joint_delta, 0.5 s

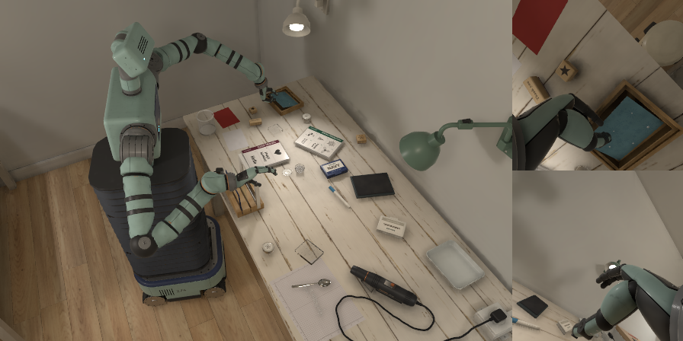R joints -4 58 -6 138 0 -47 86, 460 -295 272, 76 13 -64, 65 -6 76, 73, tips 13 -3 104, 18 82 105, 3 82 106. L joints 64 64 -85 71 94 -45 -119, 595 417 59, 81 22 -54, 47 32 82, 6, tips 12 -26 104, 13 -53 105, 5 -36 62. Torso joints 270. Base. Camera 364 -1342 1462, 4 67 -74, 99 -12 -6

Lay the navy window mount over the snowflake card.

R500500500500500500500501t499500501i500500500m500500500 L510565489633435486609500t500500500i500500500m500500500 B500500500
